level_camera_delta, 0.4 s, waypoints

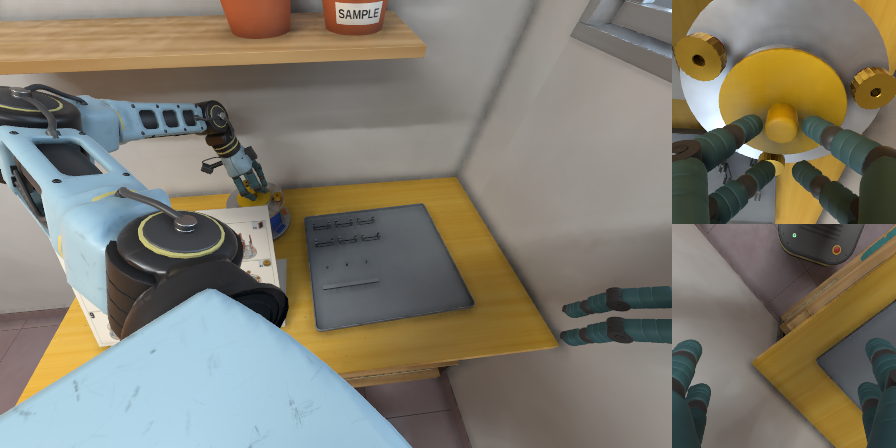R 331 306 74, 0 100 0, -85 0 53, 112, tips 19 -66 131, 19 66 131, -19 66 131, -19 -66 131. L -218 506 552, 28 96 3, -19 2 98, 27, tips 18 20 131, 19 -23 131, -19 -14 128, -19 14 128. Base. Head 49 50. Camera 1467, 0 77 64, 100 0 0

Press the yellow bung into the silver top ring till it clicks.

R499501500500501500500i500500500m500500500 L520470480501500500500t500501501i500500500m500493503r500507503 B500500500 E499500
